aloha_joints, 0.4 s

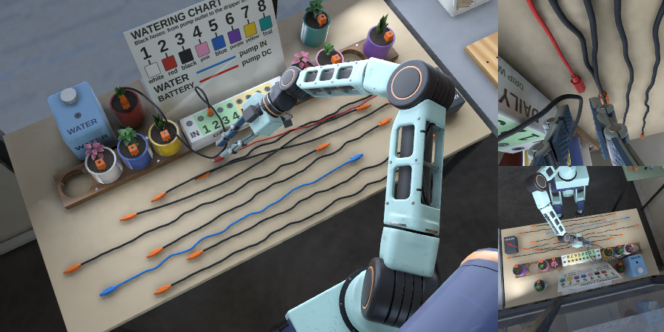R joints 40 72 41 88 8 39 -112, 573 81 64, 7 70 -71, -100 9 0, 25. Torso joints 436. Base. Camera 47 268 1200, 36 -18 -92, -45 -89 -1
[0.701, 1.249, 0.708, 1.543, 0.138, 0.683, -1.950, 0.18, 0.436, 0.000, 0.000, 0.000]

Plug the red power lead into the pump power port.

[0.716, 1.233, 0.712, 1.545, 0.137, 0.708, -1.949, 0.18, 0.436, 0.000, 0.000, 0.000]
